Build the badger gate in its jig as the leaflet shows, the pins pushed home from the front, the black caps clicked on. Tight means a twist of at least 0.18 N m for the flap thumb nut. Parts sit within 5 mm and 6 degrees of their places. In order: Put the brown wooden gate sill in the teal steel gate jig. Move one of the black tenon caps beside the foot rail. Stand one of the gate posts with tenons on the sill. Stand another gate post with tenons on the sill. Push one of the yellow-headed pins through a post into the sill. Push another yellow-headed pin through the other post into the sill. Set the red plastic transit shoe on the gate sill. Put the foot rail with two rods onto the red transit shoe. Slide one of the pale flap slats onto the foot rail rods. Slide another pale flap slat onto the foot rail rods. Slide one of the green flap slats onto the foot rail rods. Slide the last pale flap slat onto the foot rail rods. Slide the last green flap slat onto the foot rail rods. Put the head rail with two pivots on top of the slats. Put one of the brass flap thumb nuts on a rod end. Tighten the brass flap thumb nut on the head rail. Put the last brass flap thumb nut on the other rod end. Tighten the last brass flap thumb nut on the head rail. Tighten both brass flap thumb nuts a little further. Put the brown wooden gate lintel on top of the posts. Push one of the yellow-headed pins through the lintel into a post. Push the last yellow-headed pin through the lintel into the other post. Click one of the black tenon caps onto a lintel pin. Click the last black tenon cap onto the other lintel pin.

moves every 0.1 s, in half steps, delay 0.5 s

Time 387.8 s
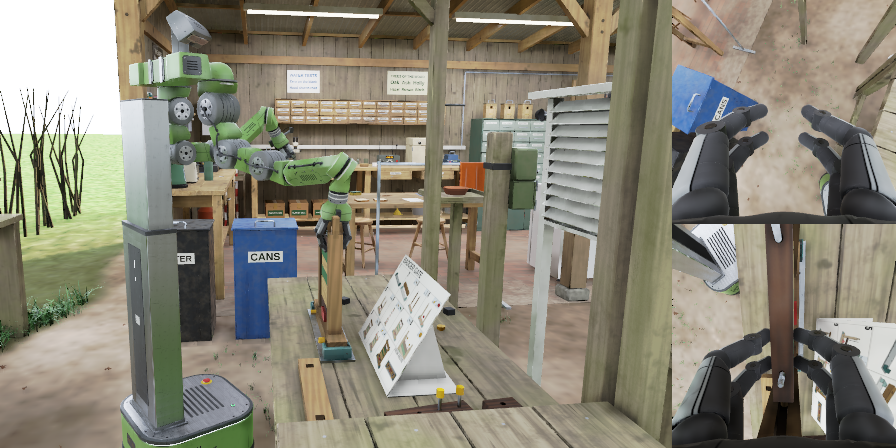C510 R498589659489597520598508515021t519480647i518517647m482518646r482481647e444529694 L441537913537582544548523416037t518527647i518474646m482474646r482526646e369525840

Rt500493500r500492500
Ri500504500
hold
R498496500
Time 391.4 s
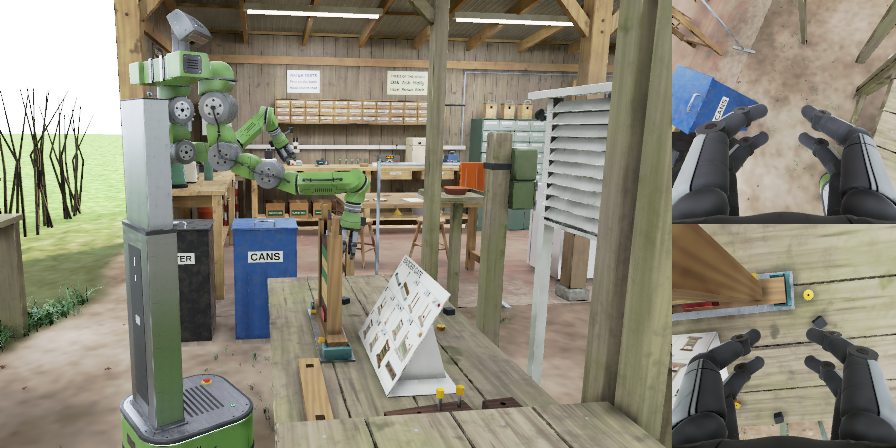C510 R510609719487599500489498599050t519467647i518533647m482533646r482467647e442539726 L441537913537582544548523416037t518527647i518474646m482474646r482526646e370525840

R473546527503464494500
R473546527503464494500
R472548525503464494500
R473548527503464494500
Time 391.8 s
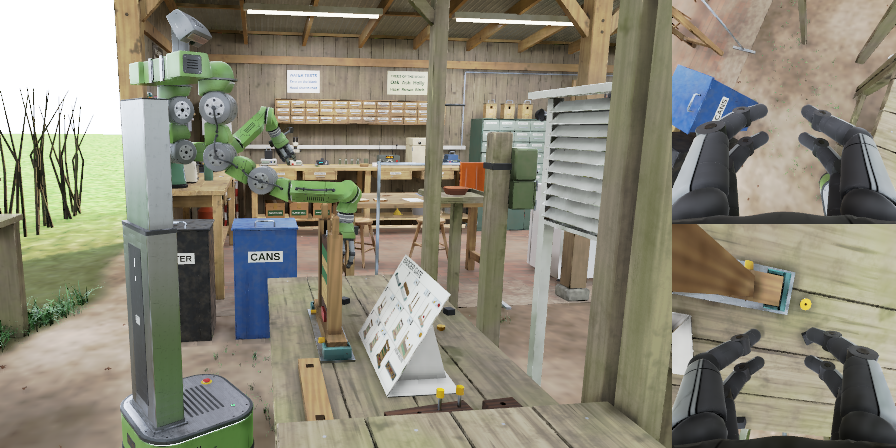C510 R505620725490600499462497592050t519467647i518533647m482533646r482467647e435545729 L441537913537582544548523416037t518527647i518474646m482474646r482526646e370525840

R473548527504464496500
R474546525501466494500
R476540521501470494500
R482530516502476496500
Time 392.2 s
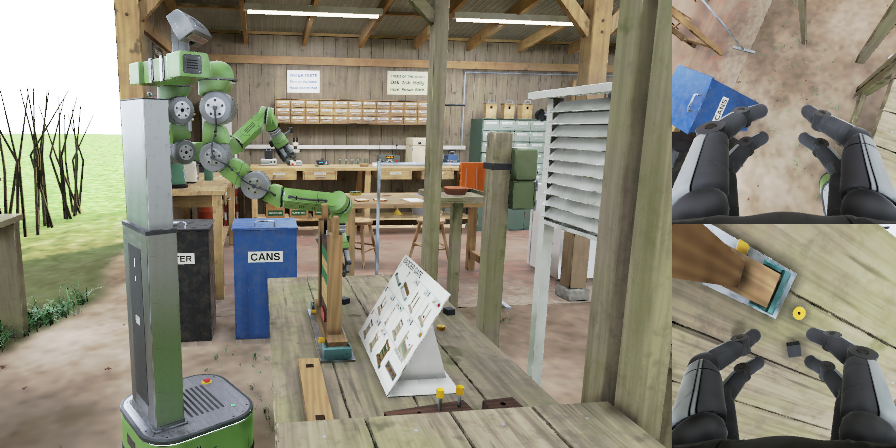C510 R499630731494600499438497579050t519467647i518533647m482533646r482467647e429549731 L441537913537582544548523416037t518527647i518474646m482474646r482526646e370525840

R489516509502488498500
hold
hold
R496508498500492500500
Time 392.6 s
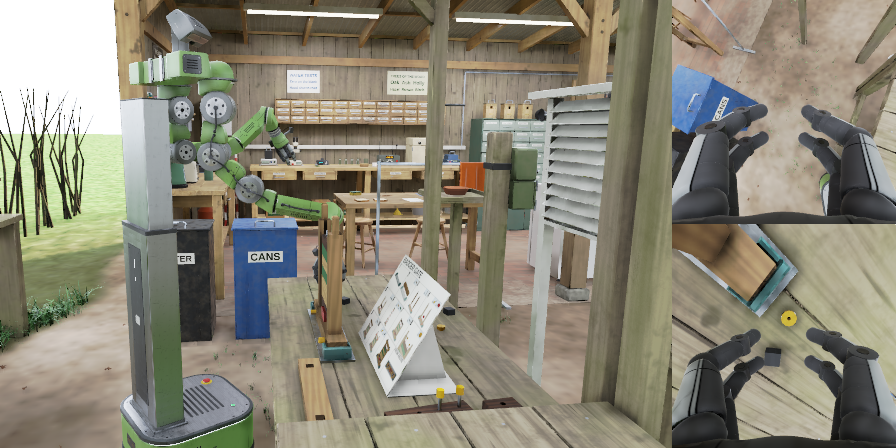C510 R494641737498600499420499559050t519467647i518533647m482533646r482467647e423553732 L441537913537582544548523416037t518527647i518474646m482474646r482526646e370525840

R496520498500482500500
R496532500502480500500
R496542500502482498500
R496552498500488500500
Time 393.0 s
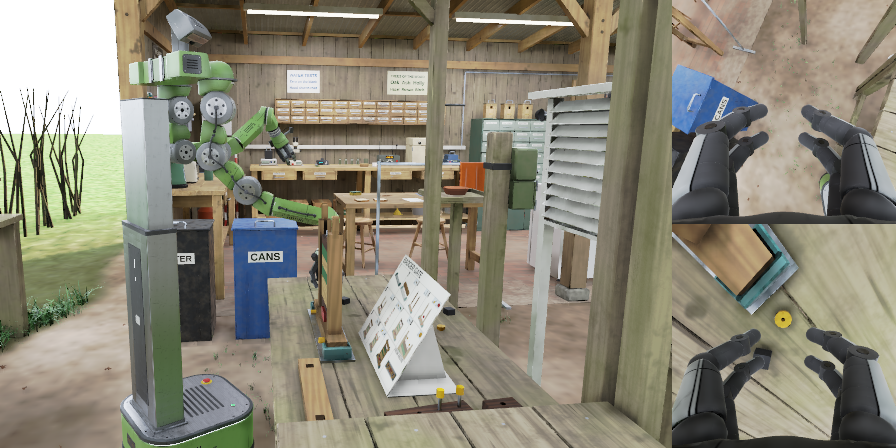C510 R493644739500600500415500553050t519467647i518533647m482533646r482467647e421555733 L441537913537582544548523416037t518527647i518474646m482474646r482526646e370525840

R498552498
R500538500500500498500
R498522498
R498508498
